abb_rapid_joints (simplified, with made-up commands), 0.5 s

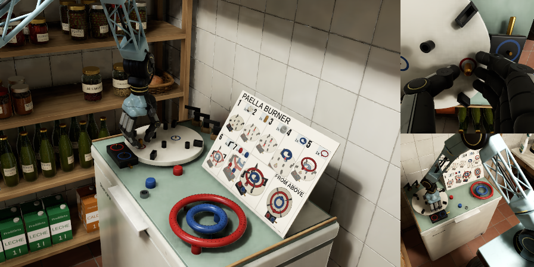R joints -13 50 14 102 -22 31 -138, 674 260 927, 0 -1 -100, -100 3 0, 26, tips 0 -25 176, 30 22 178, 0 24 178, -30 23 178. Torso joints 651. Base. Camera 119 -906 1623, 51 73 -46, 83 -55 5
MoveAbsJ [-12.7,50.0,13.8,102.0,-21.8,30.6,-137.5], v10, fine, tool0;
g_MoveTo 25.7;
Set_thumb [0.0,-25.4,176.0];
Set_index [30.3,22.5,177.8];
Set_middle [0.0,23.5,177.9];
Set_ring [-30.3,22.7,177.9];
Set_torso [651.4];
Set_base [0.0,0.0,0.0];

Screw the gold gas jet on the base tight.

MoveAbsJ [-12.7,50.0,13.8,102.0,-21.6,30.5,-137.2], v10, fine, tool0;
g_MoveTo 12.7;
Set_thumb [0.0,-20.3,176.0];
Set_index [30.3,18.5,177.8];
Set_middle [0.0,17.0,177.9];
Set_ring [-30.3,17.0,177.9];
